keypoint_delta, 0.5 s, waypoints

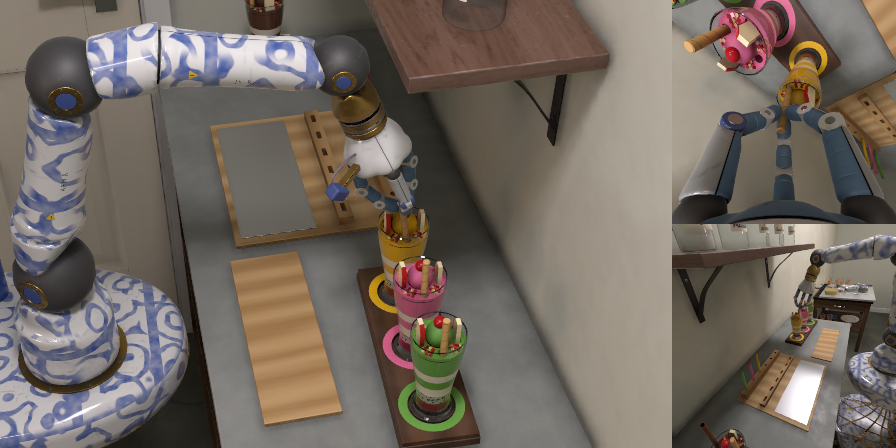R 93 987 1148, 34 94 8, -38 6 92, 5, tips 0 -11 146, 9 5 146, -9 5 146. Base. Camera 2053, 0 67 74, 100 0 0

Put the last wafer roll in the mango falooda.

R518514503476508500480506491t500506497i493495496m506495497 B500500500
